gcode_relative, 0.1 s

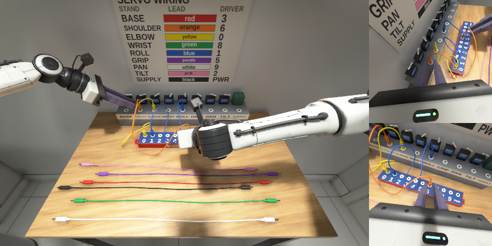R 517 -28 877, 69 12 -72, 19 -98 2, 20. L 630 215 924, 33 -61 -72, -88 -47 -1, 19. Base. Head 0 46. Camera 151 0 1305, 70 0 -72, 0 -100 0

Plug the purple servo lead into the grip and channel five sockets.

T1 G91 G1 X-4.1 Y-4.4 Z9.7 A-1.7 B1.6 C1.6 S35.4
T2 G91 G1 X-4.9 Y2.9 Z9.3 A2.2 B0.6 C-0.7 S36.9
